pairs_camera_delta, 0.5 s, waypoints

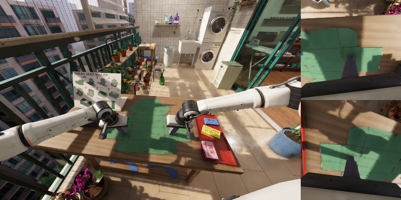R 125 195 606, -14 61 78, -99 -11 -9, 0. L -159 192 610, 13 58 80, -99 11 8, 0. Base. Head -18 38. Camera 1364, 0 -79 -61

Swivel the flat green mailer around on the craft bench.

R: position x=+2 y=-13 z=+24 rotation rx=+1.0 ry=-3.1 rz=-2.6 grip=+1 | L: position x=+2 y=+4 z=+3 rotation rx=-1.0 ry=-3.3 rz=-2.4 | base forward=+0 left=+0 turn_left=+0.0 | head pan=+0.1 tilt=+0.0
